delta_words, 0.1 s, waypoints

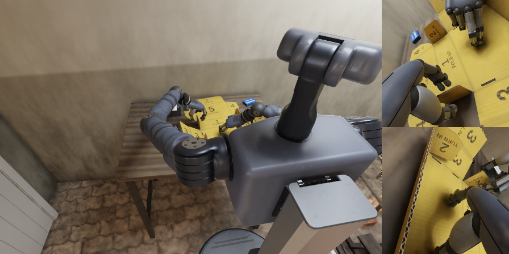R 187 858 846, 0 98 22, -100 -2 8, 92, tips 9 -7 124, 19 101 124, 6 99 125, -10 41 64, -22 40 58. L 7 819 926, 0 100 0, -95 0 -31, 34, tips 15 -23 124, 24 -71 125, 6 -71 126, -10 -40 66, -21 -39 59. Base. Camera 873, -3 69 73, 100 4 0

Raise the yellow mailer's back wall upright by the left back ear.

R right 6 down 24 near 3 tipnear 1 tipright 1 close 15t506504501i505497502m501499500r500500499l501500499 L left 1 down 2 away 3 tipaway 0 close 15t500492500i500507500m500508500r500500499l500500501 B500500499
